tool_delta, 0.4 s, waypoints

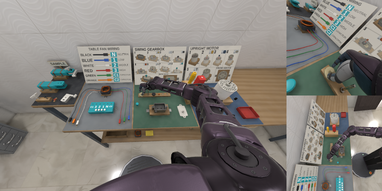R -16 585 483, -23 97 -12, -45 0 89, 11, tips 13 23 105, 13 56 105, 5 37 62, -8 34 56, -18 33 50. Base. Head -17 52. Camera 1447, 0 79 61, 100 0 0

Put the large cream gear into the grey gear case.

R500500500500500500489t500507500i500491500m500500500r500500500l500500500 B500500500
